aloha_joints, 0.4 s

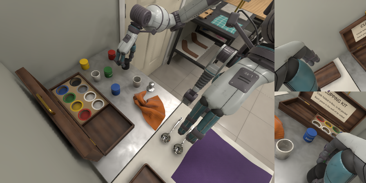R joints 0 35 21 121 39 -80 2, 504 -484 85, 0 -1 -100, 100 -1 0, 40, tips 22 27 153, 30 86 154, 6 88 155. L joints 87 27 -69 109 47 -98 70, 682 -28 342, 0 0 -100, -100 0 0, 119, tips 22 14 152, 30 -130 154, 6 -130 154. Torso joints 554. Base. Camera 931 -65 674, -45 -32 -83, -68 73 8
[1.525, 0.472, -1.199, 1.904, 0.822, -1.708, 1.228, 1.00, 0.022, 0.014, 0.152, 0.030, -0.130, 0.154, 0.006, -0.130, 0.154, 0.005, 0.607, 0.374, 2.112, 0.682, -1.399, 0.043, 0.34, 0.022, 0.027, 0.153, 0.030, 0.086, 0.154, 0.006, 0.088, 0.155, 0.554, 0.000, 0.000, 0.000]

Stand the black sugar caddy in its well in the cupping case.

[1.526, 0.472, -1.199, 1.904, 0.822, -1.708, 1.228, 1.00, 0.022, 0.014, 0.152, 0.030, -0.130, 0.154, 0.006, -0.130, 0.154, 0.198, 0.683, 0.306, 1.975, 0.729, -1.448, 0.044, 0.21, 0.023, 0.041, 0.150, 0.030, 0.078, 0.153, 0.006, 0.083, 0.153, 0.553, 0.000, 0.000, 0.000]
